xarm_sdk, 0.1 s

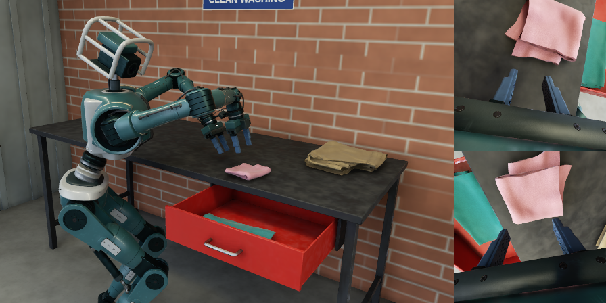R 523 -84 933, 26 -3 -96, 69 71 17, 70. L 468 58 878, 42 -37 -83, -66 -75 0, 42. Base. Camera 172 -1599 1377, 18 94 -29, 98 -18 3
right.set_servo_cartesian([523.4, -83.9, 933.3, 170.2, 11.7, 133.8])
right.set_gripper_position(543)
left.set_servo_cartesian([467.8, 58.2, 878.3, 179.7, -34.0, -41.1])
left.set_gripper_position(322)
base.move(0.0, 0.0, 0.0)

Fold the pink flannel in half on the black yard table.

right.set_servo_cartesian([523.5, -82.9, 933.2, 170.3, 11.6, 133.9])
right.set_gripper_position(512)
left.set_servo_cartesian([467.7, 58.0, 878.3, 179.7, -34.0, -41.1])
